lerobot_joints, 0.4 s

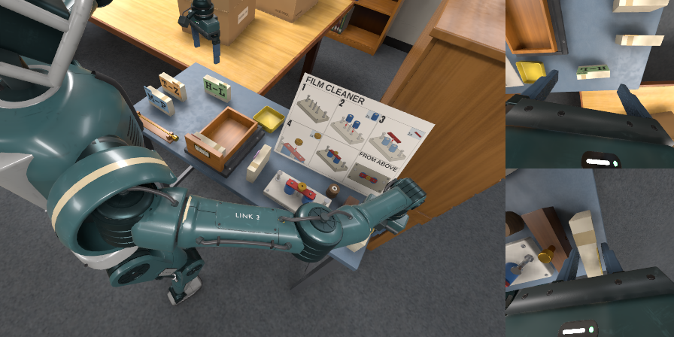R joints 77 45 -92 34 -87 77 -24, 553 -514 61, -3 -1 -100, 22 -98 1, 42. L joints 99 46 -93 86 96 -94 40, 519 257 244, 0 0 -100, 0 100 0, 110. Torso joints 471. Base. Camera 74 -459 771, 40 38 -83, 76 -65 7
{"right_j1.pos": 76.7, "right_j2.pos": 45.0, "right_j3.pos": -92.0, "right_j4.pos": 33.9, "right_j5.pos": -86.6, "right_j6.pos": 77.1, "right_j7.pos": -23.8, "right_grip.pos": 38, "left_j1.pos": 98.9, "left_j2.pos": 45.6, "left_j3.pos": -93.1, "left_j4.pos": 86.0, "left_j5.pos": 96.0, "left_j6.pos": -93.7, "left_j7.pos": 40.5, "left_grip.pos": 100, "t1.pos": 470.8, "forward.pos": 0.0, "left.pos": 0.0, "turn_left.pos": 0.0}

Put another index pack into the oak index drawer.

{"right_j1.pos": 76.6, "right_j2.pos": 44.9, "right_j3.pos": -92.0, "right_j4.pos": 33.8, "right_j5.pos": -86.6, "right_j6.pos": 77.1, "right_j7.pos": -23.8, "right_grip.pos": 0, "left_j1.pos": 98.9, "left_j2.pos": 45.6, "left_j3.pos": -93.1, "left_j4.pos": 86.0, "left_j5.pos": 96.0, "left_j6.pos": -93.7, "left_j7.pos": 40.5, "left_grip.pos": 100, "t1.pos": 470.8, "forward.pos": 0.0, "left.pos": -0.2, "turn_left.pos": 0.0}
